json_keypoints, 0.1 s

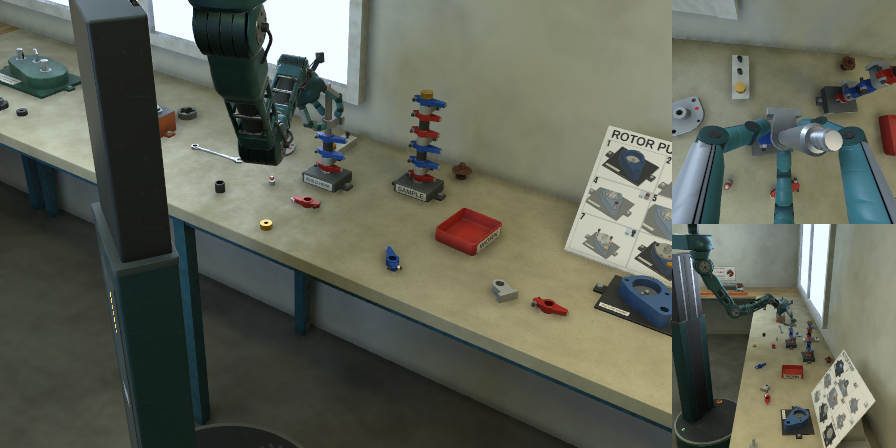R 453 450 188, 58 12 -81, 6 -99 -11, 37, tips 0 -27 152, 23 13 152, -23 13 151. Base. Camera -292 -1254 1037, 35 77 -53, 91 -40 2
{"arm": {"points": [384.0, 435.4, 284.8, 451.7, 478.4, 191.2, 455.1, 421.7, 185.0], "thumb": [0.0, -27.4, 151.6], "index": [23.3, 13.4, 152.0], "middle": [-22.8, 13.1, 150.5]}, "base": [0.0, 0.0, 0.000]}

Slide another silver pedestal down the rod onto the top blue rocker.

{"arm": {"points": [385.0, 435.1, 264.7, 452.7, 477.5, 171.0, 456.1, 422.7, 164.9], "thumb": [0.0, -28.0, 151.6], "index": [23.2, 13.8, 152.0], "middle": [-19.8, 11.8, 149.6]}}
